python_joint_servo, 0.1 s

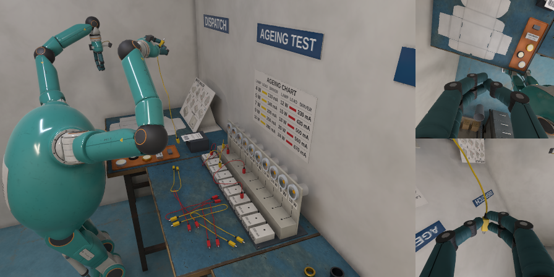R joints 96 84 -16 120 90 -58 -27, 423 -132 650, 74 67 -8, -58 69 43, 6, tips 0 -11 145, 12 12 146, -12 12 146. L joints 22 131 7 75 -52 112 -91, 330 511 467, 0 0 -100, 0 -100 0, 0, tips 0 6 145, 12 -3 146, -12 -3 146. Torso joints 460. Base. Camera -40 -1202 824, 47 76 -45, 84 -54 -3
right.servo_j([1.684, 1.464, -0.288, 2.090, 1.564, -1.006, -0.472])
right.gripper.move(0.006)
right.move_thumb(0.000, -0.011, 0.145)
right.move_index(0.012, 0.012, 0.146)
right.move_middle(-0.012, 0.012, 0.146)
left.servo_j([0.379, 2.289, 0.131, 1.301, -0.911, 1.961, -1.589])
left.gripper.move(0.000)
left.move_thumb(0.000, 0.006, 0.145)
left.move_index(0.012, -0.003, 0.146)
left.move_middle(-0.012, -0.003, 0.146)
torso.move(0.460)
base.move(0.000, 0.000, 0.000)

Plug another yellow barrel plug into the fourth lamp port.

right.gripper.move(0.000)
right.move_thumb(0.000, -0.002, 0.140)
right.move_index(0.012, 0.005, 0.143)
right.move_middle(-0.012, 0.003, 0.143)
left.move_thumb(0.000, 0.004, 0.144)
left.move_index(0.012, -0.002, 0.146)
left.move_middle(-0.012, -0.002, 0.146)
